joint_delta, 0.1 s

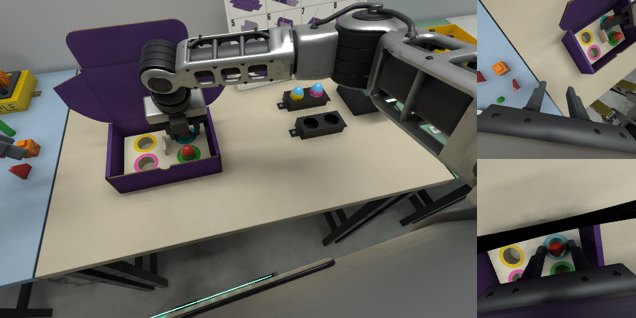R joints 75 13 -93 84 64 -80 78, 480 -4 49, 21 -1 -98, -5 -100 0, 46. L joints 92 70 -98 103 104 -68 -20, 447 286 151, 12 -35 -93, -76 -63 14, 40. Torso joints 419. Base. Head -17 57. Camera 107 -21 478, 52 -16 -84, -30 -96 0

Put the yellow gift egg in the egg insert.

R501500501501501498500500 B500500500
